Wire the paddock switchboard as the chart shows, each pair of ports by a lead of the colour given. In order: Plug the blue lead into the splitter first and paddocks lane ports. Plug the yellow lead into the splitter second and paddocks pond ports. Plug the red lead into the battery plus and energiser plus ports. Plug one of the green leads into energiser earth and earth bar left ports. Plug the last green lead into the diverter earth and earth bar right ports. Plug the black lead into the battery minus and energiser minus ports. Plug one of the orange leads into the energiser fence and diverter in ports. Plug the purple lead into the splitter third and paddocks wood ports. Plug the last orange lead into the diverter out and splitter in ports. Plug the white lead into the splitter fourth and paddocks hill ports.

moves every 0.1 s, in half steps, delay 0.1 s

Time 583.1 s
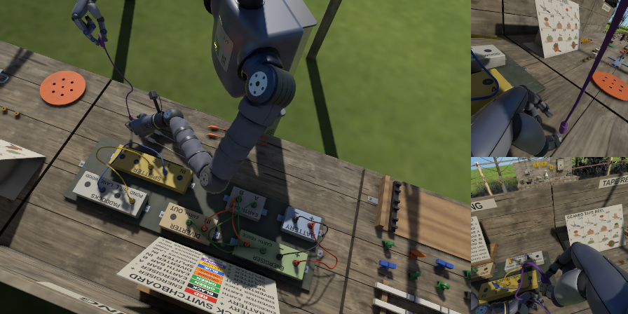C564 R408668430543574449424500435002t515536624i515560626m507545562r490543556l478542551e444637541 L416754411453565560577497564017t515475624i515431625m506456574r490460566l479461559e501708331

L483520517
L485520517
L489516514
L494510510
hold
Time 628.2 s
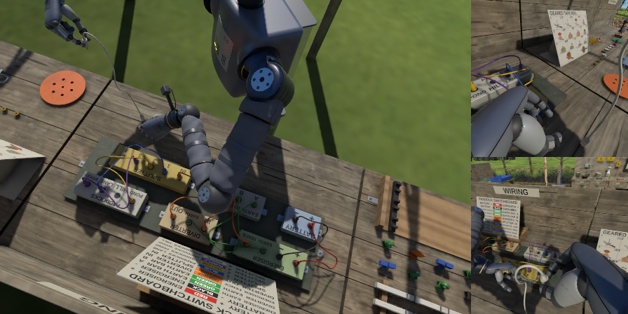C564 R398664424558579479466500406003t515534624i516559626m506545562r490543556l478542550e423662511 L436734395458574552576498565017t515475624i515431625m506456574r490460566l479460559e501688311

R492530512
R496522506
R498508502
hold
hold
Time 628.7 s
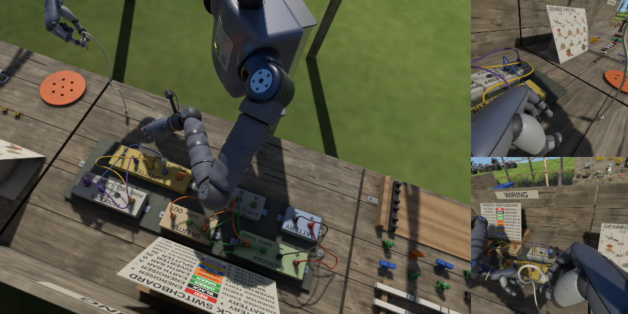C564 R395668427563574477466500406003t515534624i516559626m506545562r490543556l478542550e424665512 L437740396457574551576500565017t515475624i515431625m506456574r490460566l479460559e502692313

hold
hold
hold
hold
hold
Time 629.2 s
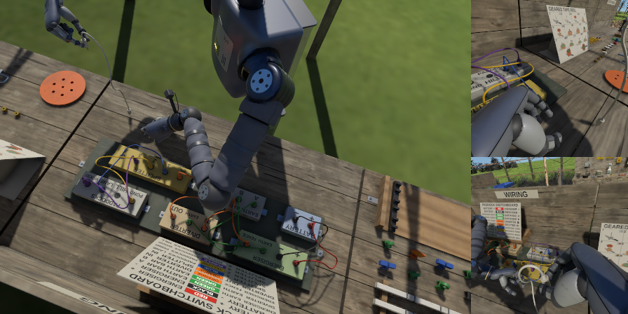C564 R395669427563574477466500406003t515534624i516559626m506545562r490543556l478542550e424665512 L437740396457574551576500565017t515475624i515431625m506456574r490460566l479460559e502692313

L485510515500500502500
L471518533500500504500
R500500502 L456526548502500508500
L446532558504500510500e464530559
L443536562504500510500e461530564
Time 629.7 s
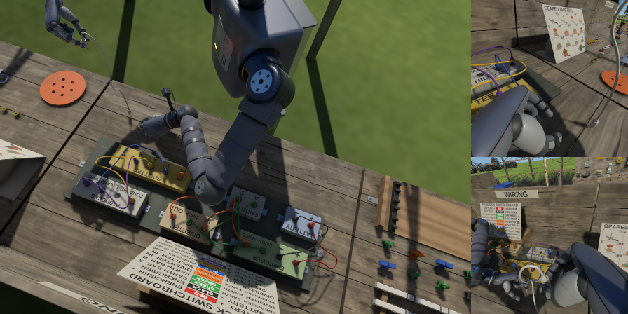C564 R395668427563574477466500406003t515534624i516559626m506545562r490543556l478542550e424665512 L431743402454572552576502565017t515475624i515431625m506456574r490460566l479460559e498696319

L443536560503500512500e467530569
L448534556503500512500e475530567
L454532550503500512500e483528563
L464530539e496528554
L473524529502498504500e508530544
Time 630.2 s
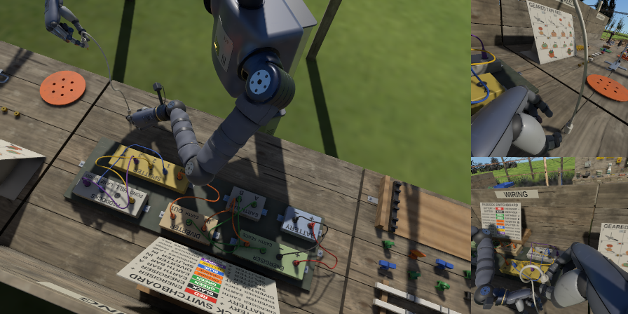C564 R395669428563574477466500406003t515534624i516559626m506545562r490543556l478542550e424665512 L416753418447565554576508565017t515475624i515431625m506456574r490460566l479460559e490704337

L479520521e516528537
L483520517e517526533
L488516511e509516522
L492510508
L496504504
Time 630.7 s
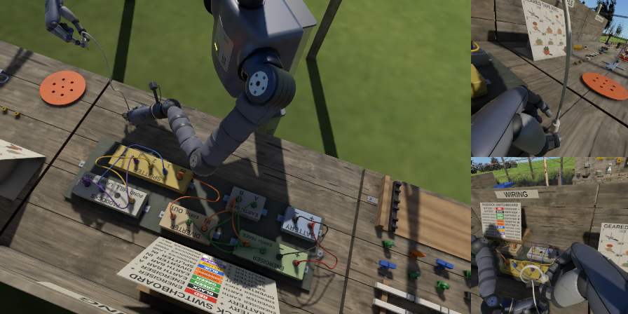C564 R395669428563574477466500406003t515534624i516559626m506545562r490543556l478542550e424665512 L410759424446564554575508566017t515475624i515431625m506456574r490460566l479460559e492711347

hold
hold
hold
hold
Lt500496500i500504500
Rt500510497i502488496 Lt500495500
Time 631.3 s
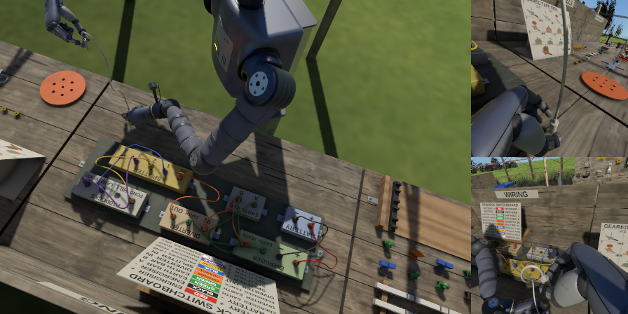C564 R395668427563574477466500406003t515534624i516559626m506545562r490543556l478542550e424665512 L409759424445564554575508566017t515475624i515431625m506456574r490460566l479460559e492711348

Lt500495500i500505500
Lt500495500i500505500
Lt500496500i500505500
Lt500496500i501505500
Lt500496500i501505500
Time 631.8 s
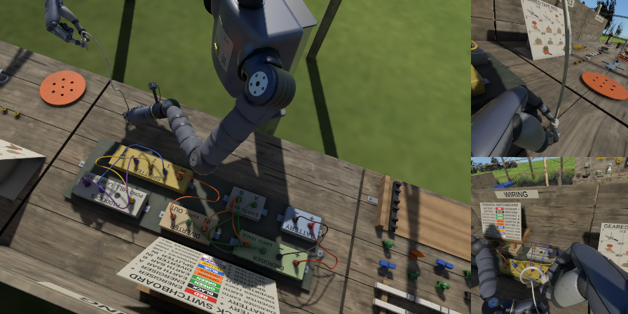C564 R395669428563574477466500406003t514534624i516559626m506545562r490543556l478542550e424665512 L409759424445564554575508566005t515468624i515439625m506456574r490460566l479460559e492711348

Lt500495500i501505500
Lt501493498i501508498m500500499
Lt501484494i502515494m500500497r500500497l500500498
Lt502478491i504522490
L500494500t502478491m500500497r500500497l501500497
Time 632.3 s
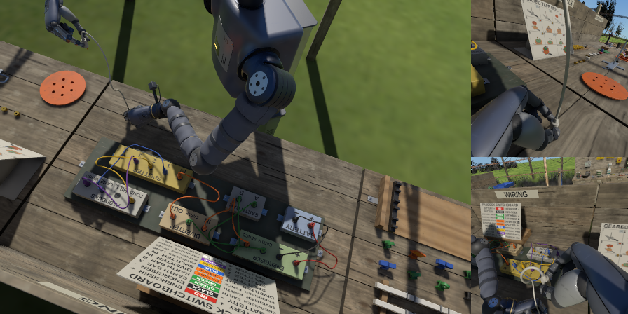C564 R395669428563574477466500406003t514534624i516559626m506545562r490543556l478542550e424665512 L409759424445564554575508566002t515466624i516442625m506456572r490460564l479460558e492711348

L500486500t502477491i502522490m500500497r500500497
L500476500t505478492m500500497r500500497l501499498
L500474500t510480493i498522490m500500497r500500497l500500498
Rt502510497i502489496 L500482500t512479492i502522490m500500497r500500497l500500498
hold
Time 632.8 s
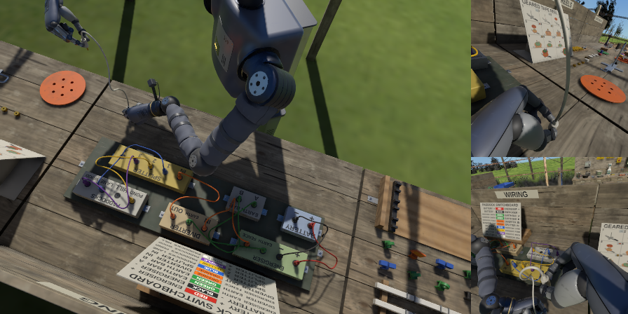C564 R395668428563574477466500406003t514534624i516559626m506545562r490543556l478542550e424665512 L409755424445564554575508566001t513465624i516442625m506456568r490460560l479460554e492710346

L500498500i504521491m500500497r500499498l500499498
Lt502477491m500500497r500499498
hold
Lm500499498r499499499l500499499
hold
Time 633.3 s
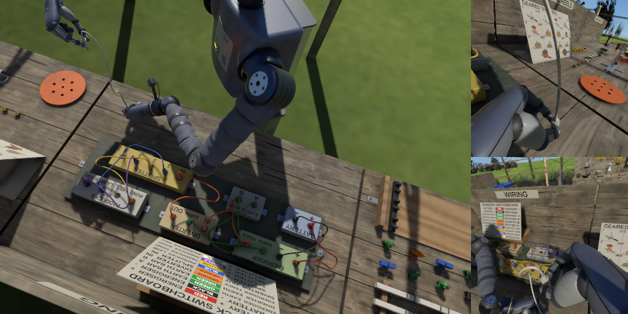C564 R395669428563574477466500406003t515534624i516559626m506545562r490543556l478542550e424665512 L409754424445564554575508566001t518465624i516442625m506456564r490459557l479459552e492710346

R500492498 L500486496
R502478492500504500500 L501464486t501477491r500498499l500500499e493484478
R507476482500512498500 L501444466e494474458
R511488472500524498500 L502436442498500498500e501468438
R514504465498532498500 L501436426e507462426
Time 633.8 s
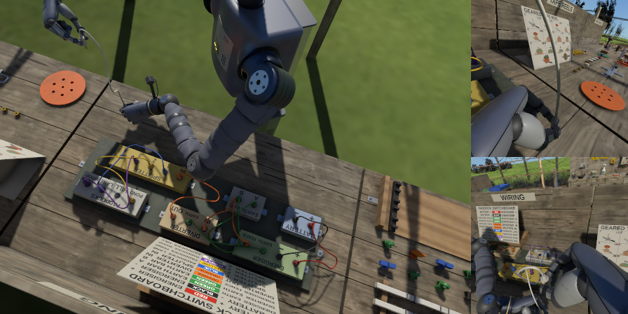C564 R396665425562574473460500408003t515534624i516559626m506545562r490543556l478542550e424663512 L409746419446564554575508566002t518465624i516442625m506455563r490457556l478458551e491707341

R516518461498536498500 L501442418498502498500e511458424
R516528459498536498500 L501452418498502498500e519458425
R516534457498536500500 L504458416498500498500e523456431
R516542457498536500500 L504462416498500498500e527454433
R518546457498536500500t503512496i502489496 L504464416496500498500t500477491e531454437
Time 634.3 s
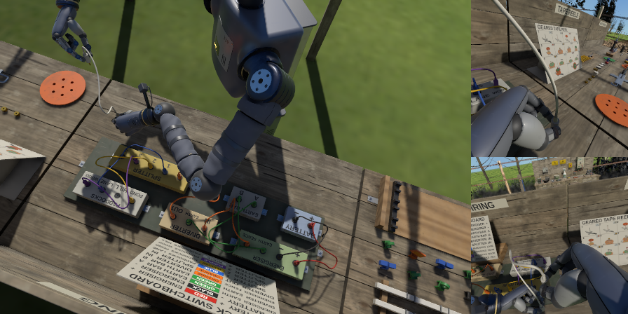C564 R399672413550573453432500426003t515534624i516559626m506545562r490543556l478542550e428666518 L410732397447566553575508565002t518465624i516442625m506455563r490457556l478458551e495696321

R518548455498536498500t502511497i501490497 L504470416e534454441
R518550455498538498500 L503472418498500498500
R518554455498538500500 L503476418498500498500
R518558455498536500500 L503478420496500498500
R516560455498536500500 L505482422e538454460
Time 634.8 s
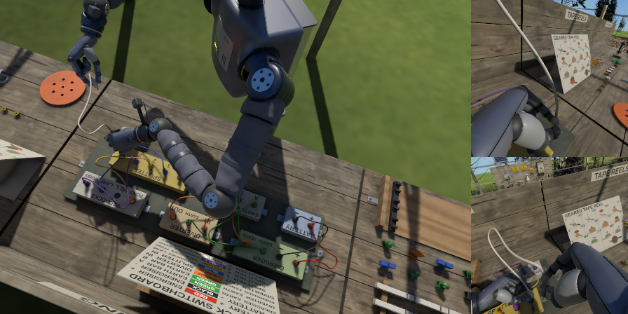C564 R404685400532571438412499453003t515534624i516559626m506545562r490543556l478542550e429671518 L411724374448569551575508565002t517465624i516442625m506455563r490457556l478458551e505684306

R516562455498536500500 L505484422498502498500
R516564455498536502500t501510497i502489496 L505490422496500498500
R518566455498538502500t501512496i502486495 L505494424496500498500
R518568455498538502500t502515495i503484494 L505498428496500498500
R516570455498538502500t502517494i503483494 L507500430e533468481
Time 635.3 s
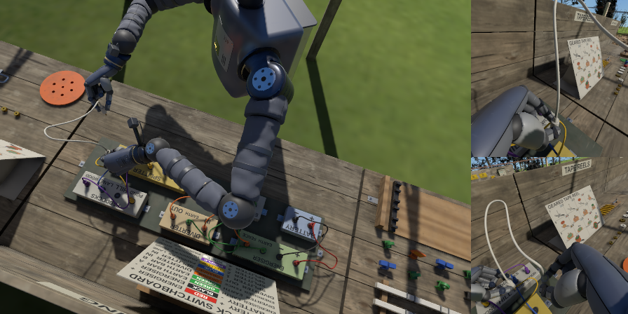C564 R408703387510570429401499485003t515534624i516559626m506545562r490543556l478542550e432689505 L412721354450571549576509564002t517465624i516442625m506455563r490457556l478458551e516674297

R516574457498536500500t502519493i503480493 L507508432496500498500
R516578457500536500500t503521492i504478491e543566428 L507516434
R516584459500538502500t502519493i504480492e547560426 L507526438496500498500
R516588459500538502500t502521492i504478491e553554426 L506540442496500498500t500477491i504522491
R516588465500532502500t502522491i504478490e553544436 L506554450496500498500
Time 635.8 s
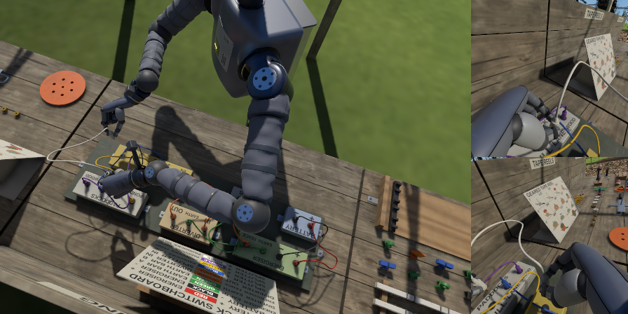C564 R411724376485569429402499519002t515535624i517558626m506545562r490543556l478542550e443708486 L414726336451574547576510564002t517465624i516442625m506455563r490457556l478458551e523668293

R513584473500524502500t503520492i501479491e546534452 L506568460
R507568482500514502500t504517494i500481492e533522469 L503568476498500498500
R502546492t505515495i502484494e519512485 L502558490
R500526498500502500500t504510497i501490496e508504496 L500538500
R500512502t502510497
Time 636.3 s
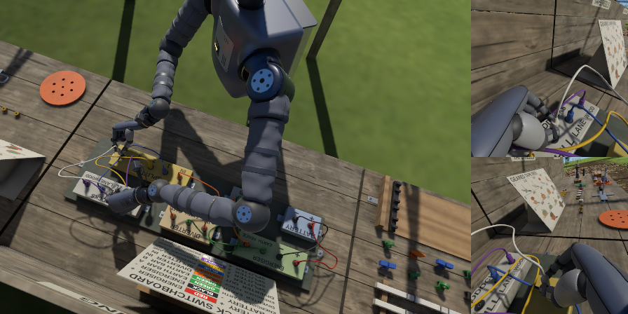C564 R413742370474569432406497534002t516534624i516558626m506545562r490543556l478542550e453716474 L415742328453575546577510564002t515465624i516442626m506455563r490457556l478458551e525674295

L500502500
Rt500510497
R500498500 L500500500
hold
hold
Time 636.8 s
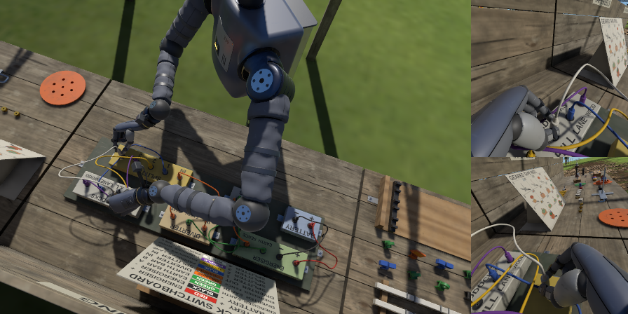C564 R413743370474569432406498534003t516534624i516559625m506545562r490543556l478542550e454716474 L415743328453575545576510564002t515465624i516442626m506455563r490457556l478458551e524675296

hold
hold
hold
hold
R500504500510500500500 L498502502506500500500
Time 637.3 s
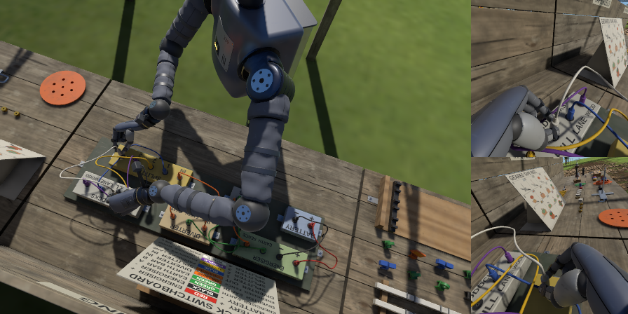C564 R413743370474569432406498534003t516534624i516559625m506545562r490543556l478542550e454716474 L415743328452575545576510564002t515465624i516442626m506455563r490457556l478458551e524676296

R498506500518500501500 L496504502512500501500
R498508498 L498508502510500500500
R500510498504500500500 L500512500
R500512500 L500512500
R500512500 L500512500
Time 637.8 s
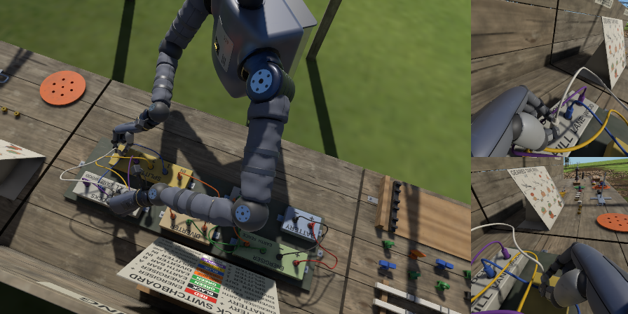C564 R413745370473574438406494534003t516534624i516559625m506545562r490543556l478542550e453716472 L415745329452572550576506564002t515465624i516442626m506455563r490457556l478458551e524677297

R502512500 L500512500
R502512500t499510497 L502514498
R500514500 L502514498
R500516500t499513496i502487496 L500516500
Rt499515495i502485495 L500516500
